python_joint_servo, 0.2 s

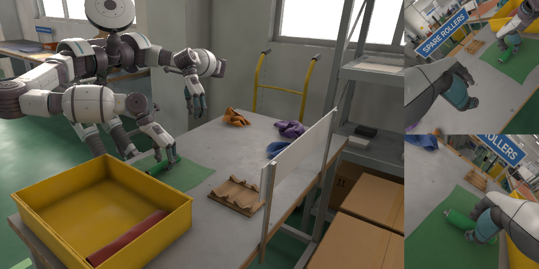R joints 114 60 -89 109 54 -65 59, 784 -275 879, -1 0 -100, 100 -2 -1, 30, tips 22 32 153, 31 81 155, 7 82 154. L joints 109 36 -69 117 56 -86 55, 707 -2 993, 0 0 -100, -94 33 0, 40, tips 21 -28 153, 30 -88 155, 6 -89 154. Torso joints 367. Base. Camera 1516 -961 1465, -56 71 -42, 78 62 1
right.servo_j([1.996, 1.038, -1.549, 1.901, 0.939, -1.129, 1.029])
right.gripper.move(0.030)
right.move_thumb(0.022, 0.032, 0.153)
right.move_index(0.031, 0.081, 0.155)
right.move_middle(0.007, 0.082, 0.154)
left.servo_j([1.909, 0.627, -1.209, 2.036, 0.972, -1.497, 0.968])
left.gripper.move(0.040)
left.move_thumb(0.021, -0.028, 0.153)
left.move_index(0.030, -0.088, 0.155)
left.move_middle(0.006, -0.089, 0.154)
torso.move(0.367)
base.move(0.000, 0.000, 0.000)

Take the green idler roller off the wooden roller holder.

right.servo_j([1.993, 1.038, -1.549, 1.901, 0.936, -1.128, 1.031])
right.gripper.move(0.015)
right.move_thumb(0.025, 0.056, 0.147)
right.move_index(0.030, 0.063, 0.149)
right.move_middle(0.006, 0.075, 0.152)
left.move_thumb(0.021, -0.027, 0.153)
